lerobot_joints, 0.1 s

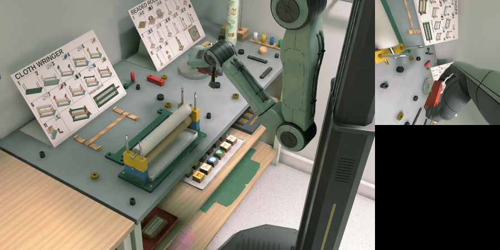R joints 26 -14 140 -29 -78 -30, 364 -283 215, -22 -67 -71, 95 -31 0, 51, tips 19 8 149, 20 103 150, 8 54 76, -13 51 68. Torso joints 707. Base. Camera 111 1189 1119, 17 -77 -62, -98 -22 0
{"j1.pos": 25.9, "j2.pos": -13.6, "j3.pos": 140.5, "j4.pos": -29.3, "j5.pos": -78.4, "j6.pos": -30.5, "grip.pos": 44, "thumb_x.pos": 18.8, "thumb_y.pos": 8.2, "thumb_z.pos": 148.5, "index_x.pos": 19.6, "index_y.pos": 103.4, "index_z.pos": 150.0, "middle_x.pos": 8.1, "middle_y.pos": 53.7, "middle_z.pos": 75.8, "ring_x.pos": -13.4, "ring_y.pos": 51.3, "ring_z.pos": 67.7, "t1.pos": 706.8, "forward.pos": 0.0, "left.pos": 0.0, "turn_left.pos": 0.0}

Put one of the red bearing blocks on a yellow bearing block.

{"j1.pos": 15.6, "j2.pos": -11.7, "j3.pos": 142.5, "j4.pos": -36.6, "j5.pos": -86.4, "j6.pos": -25.7, "grip.pos": 31, "thumb_x.pos": 18.8, "thumb_y.pos": 25.5, "thumb_z.pos": 147.6, "index_x.pos": 20.4, "index_y.pos": 85.8, "index_z.pos": 149.6, "middle_x.pos": 8.1, "middle_y.pos": 53.9, "middle_z.pos": 76.3, "ring_x.pos": -13.3, "ring_y.pos": 50.4, "ring_z.pos": 68.2, "t1.pos": 706.8, "forward.pos": 0.2, "left.pos": 0.0, "turn_left.pos": 0.0}
